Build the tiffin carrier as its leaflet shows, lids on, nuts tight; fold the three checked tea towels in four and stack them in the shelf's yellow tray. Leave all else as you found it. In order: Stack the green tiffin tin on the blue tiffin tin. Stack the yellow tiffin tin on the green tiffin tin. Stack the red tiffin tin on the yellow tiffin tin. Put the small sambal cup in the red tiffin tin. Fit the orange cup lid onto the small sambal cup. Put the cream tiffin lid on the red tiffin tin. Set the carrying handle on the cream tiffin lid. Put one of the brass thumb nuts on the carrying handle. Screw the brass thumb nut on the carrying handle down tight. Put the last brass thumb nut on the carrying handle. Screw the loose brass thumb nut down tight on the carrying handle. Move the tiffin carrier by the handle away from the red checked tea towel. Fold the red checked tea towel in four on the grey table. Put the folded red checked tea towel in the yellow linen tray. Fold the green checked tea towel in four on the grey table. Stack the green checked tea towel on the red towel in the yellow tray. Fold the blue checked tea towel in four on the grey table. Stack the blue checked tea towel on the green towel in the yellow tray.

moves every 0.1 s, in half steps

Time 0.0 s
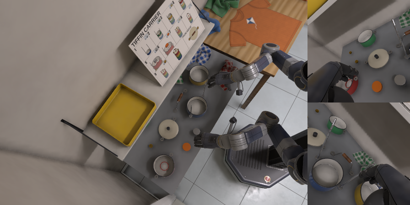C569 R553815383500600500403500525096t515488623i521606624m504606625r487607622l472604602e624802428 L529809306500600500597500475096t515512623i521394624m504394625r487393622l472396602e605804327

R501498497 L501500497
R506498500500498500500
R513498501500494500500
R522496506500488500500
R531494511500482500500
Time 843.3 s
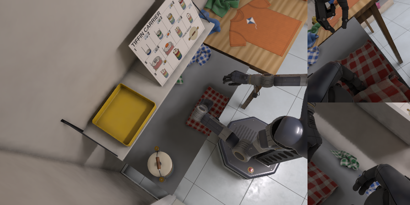C569 R572849406453587517418450528026t515526624i524567625m506567625r490540566l479539559e693804380 L539867368500600500448500415009t515469625i524447626m506444625r490460566l479461559e575813293

Lt500493500m500505500
L501504499t500492499i499505499m500506500
Lt500497499m500506500
Lm500506500
Lt501485496i498505498m499504497r500500499
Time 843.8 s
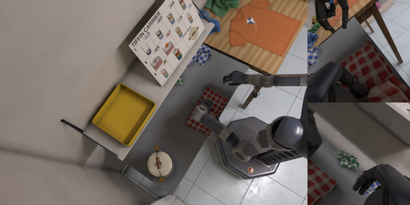C569 R572849406453587517418450528026t515526624i524567625m506567625r490540566l479539559e693804380 L539867368500600500448500415004t515469626i524451625m507450626r490460566l479461559e575813293

Lt502476493i497508497m499507495r500500497l500500497
Lt503470489i497511495m499509493l501500497
Lr500500497
Li496512495r500500497l501499497
hold
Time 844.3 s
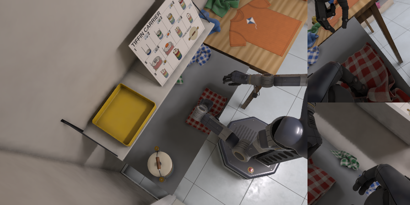C569 R572849405453587517418450528026t515526624i524567625m506567625r490540566l479539559e693804380 L538867368500600500448500415000t514465625i526452625m509449625r490460562l479461556e575813293

Lr500500497
Lr500500497l500500498
L501506499l500500498
Lr499499498l500500498
Ll500499498
Lr500499499
Lr500499499
Lr500499499l500499499
hold
Lr500499499
Lr500499499
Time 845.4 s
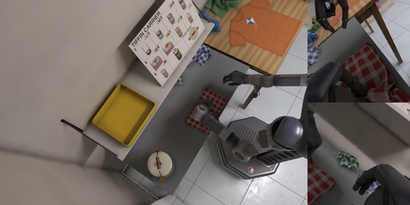C569 R572849405453587517418450528026t515526624i524567625m506567625r490540566l479539559e693804380 L539867368500600500448500415000t514465625i524452625m509449625r490458556l478458551e575813293

Lr500498499
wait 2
L501494499
L501480499
L501464499
L501456499
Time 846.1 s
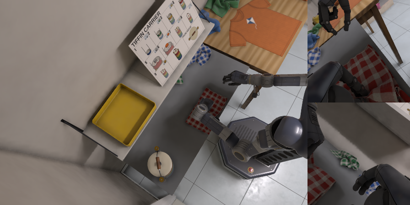C569 R572849406453587517418450528026t515526624i524567625m506567625r490540566l479539559e693804380 L539863368500600500448500415000t514465625i524451625m509449625r490457556l478458551e575813293

L501454499
L501454499
L500454500
L500454500
L500454500
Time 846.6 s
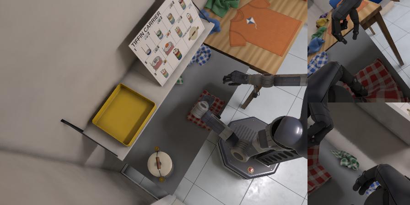C569 R572849406453587517418450528026t515526624i524567625m506567625r490540566l479539559e693804380 L538851368500600500448500415000t514464625i524451625m509449625r490457556l478458551e573813293

L501454499
L501454499
L501456499
L500456500
L500454500
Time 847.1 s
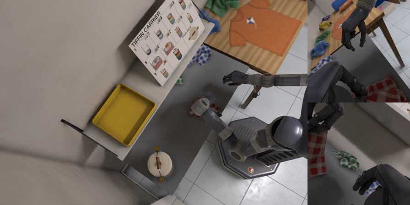C569 R572849406453587517418450528026t515526624i524567625m506567625r490540566l479539559e693804380 L538838368500600500448500415000t514464625i524451625m509449625r490457556l478458551e569811293

L500454497503496500500
L500454497504494499500
L500460494507490496500
L499468493507486496500
L497474494509486498500
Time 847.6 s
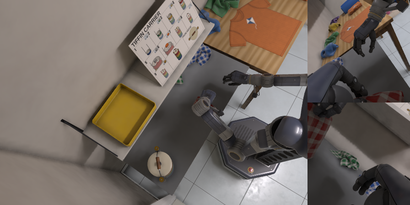C569 R572849406453587517418450528026t515526624i524567625m506567625r490540566l479539559e693804380 L538827367502600505455505411000t514464625i524451625m509449625r490457556l478458551e568811293

L497476494509486498500
L499476493510486496500
L499478493510486496500t504474490
L499478493509484498500
L497478494509484498500
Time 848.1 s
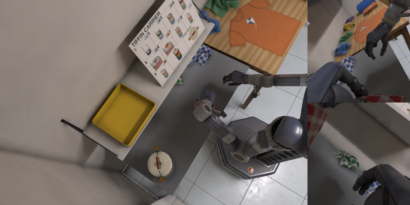C569 R572849405453587517418450528026t515526624i524567625m506567625r490540566l479539559e693804380 L537821366504599514468514406000t514464625i524451625m509449625r490457556l478458551e573812293

L500478494507486496500
L500478494507486496500
L497478494510486496500
L499478493510486496500
L500480494507488499500
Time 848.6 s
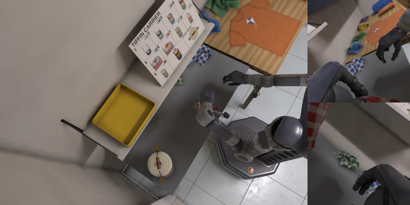C569 R572849406453587517418450528026t515526624i524567625m506567625r490540566l479539559e693804380 L536815365505597523482523405000t514464625i524451625m509449625r490457556l478458551e577814292

L502486496506492500500
L500492497
L501496499501498499500
hold
L501500499
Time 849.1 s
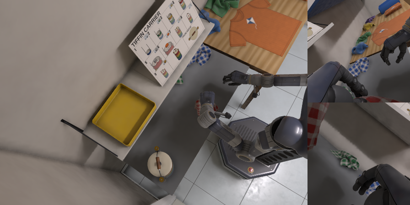C569 R572849406453587517418450528026t515526624i524567625m506567625r490540566l479539559e693804380 L536813365504597526486526405000t514464625i524451625m509449625r490457556l478458551e578814292

hold
hold
hold
hold
hold
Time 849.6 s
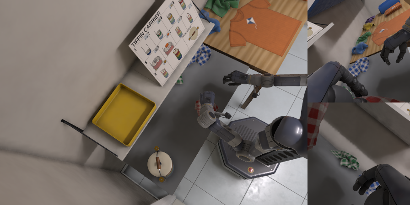C569 R572849405453587517418450528026t515526624i524567625m506567625r490540566l479539559e693804380 L536813364504597526486526405000t514464625i524451625m509449625r490457556l478458551e578814292

hold
hold
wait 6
R501494499 L501494499
R501482499e500484500 L501482499e495482494
R503468500e499466499 L503466500e497464494
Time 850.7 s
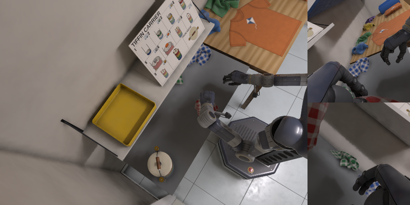C569 R572848405453587517418450528026t515526624i524567625m506567625r490540566l479539559e693803380 L536812364504597526486526404000t514464625i524451625m509449625r490457556l478458551e578813292

R501454499e500456503 L501454499e497456497
R503446500e502456509 L503446500e492456500
R501452499e501458504 L503452500e494458500
R500458500e499460501 L501458499e499460501
R500460500e499462499 L501462499e501460501
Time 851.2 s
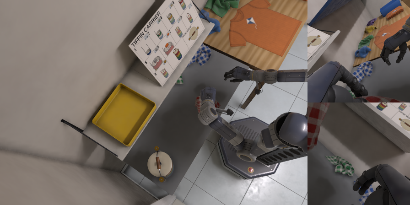C569 R572835406453587517418450528026t515526624i524567625m506567625r490540566l479539559e694791381 L536798365504597526486526404000t514464625i524451625m509449625r490457556l478458551e577801291

R501458499e500460500 L501460499e500460500
R501460499e500460500 L501460499e500460500
R503462500e499460499 L503460497e500460500
R503470500e496462493 L503470497e507462499
R501484499e496476493 L501484499e508476500
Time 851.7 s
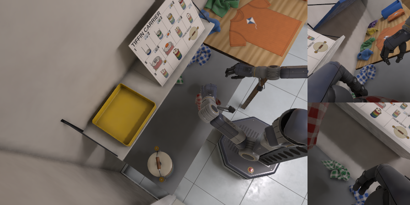C569 R572825406453587517418450528026t515526624i524567625m506567625r490540566l479539559e694780380 L536788364504597526486526405000t514464625i524451625m509449625r490457556l478458551e577790291

Re497492497 L503496500
hold
hold
hold
L501498499
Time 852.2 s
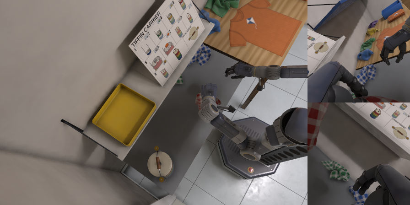C569 R572824406453587517418450528026t515526624i524567625m506567625r490540566l479539559e693779380 L536788365504597526486526405000t514464625i524451625m509449625r490457556l478458551e578789292

hold
hold
hold
hold
hold
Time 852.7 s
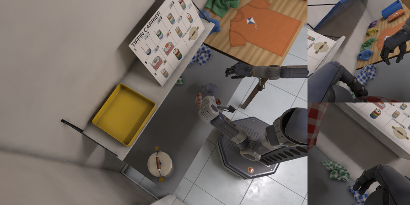C569 R572824406453587517418450528026t515526624i524567625m506567625r490540566l479539559e693779380 L536788365504597526486526405000t514464625i524451625m509449625r490457556l478458551e578789292

hold
hold
hold
hold
L495490491501496501500
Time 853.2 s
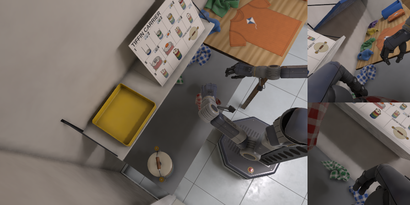C569 R572824406453587517418450528026t515526624i524567625m506567625r490540566l479539559e693779380 L536788365504597526486526405000t514464625i524451625m509449625r490457556l478458551e578789292

L487480482503490500500
L480468472504484502500
L474460465507480502500
L467454460508476503500
L464450457508474503500
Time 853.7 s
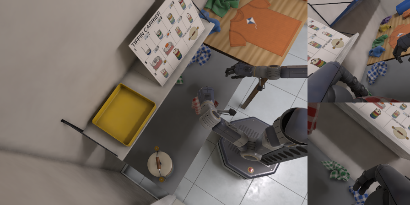C569 R572824406453587517418450528026t515526624i524567625m506567625r490540566l479539559e693779380 L529779357498595531501531405000t514464625i524451625m509449625r490457556l478458551e578789291

L463448456508474503500
R501500499 L461448454510474502500
L464448454510474502500
L464448454508474503500
L464448457508474503500
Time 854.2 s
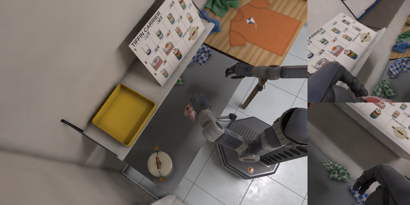C569 R572824406453587517418450528026t515526624i524567625m506567625r490540566l479539559e693779380 L517765345487592537523539411000t514464625i524451625m509449625r490457556l478458551e573787288

L461450457508472503500
L461450457508474503500
L463448458508474503500
L460450461507476502500
L458452462507478502500
